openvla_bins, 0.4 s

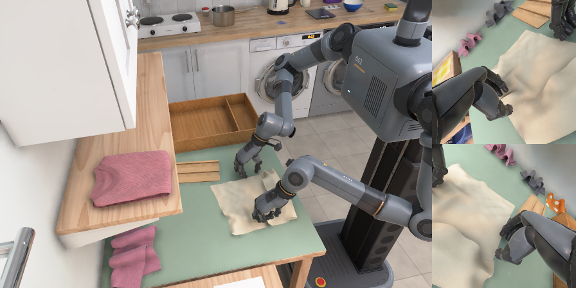R 135 110 1184, 22 73 64, -95 30 -3, 30, tips 17 24 123, 26 70 124, 6 70 124, -15 70 121. L 181 240 1023, 22 73 65, 97 -22 -8, 30, tips 17 -24 123, 26 -70 125, 6 -70 124, -13 -40 66. Base. Camera 1699, -5 -77 -64

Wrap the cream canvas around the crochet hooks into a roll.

115 128 122 124 120 132 88 128 126 128 128 130 128 128 130 128 128 130 128 114 127 124 129 122 133 87 128 130 128 128 127 128 128 127 128 128 128 128 128 128 128
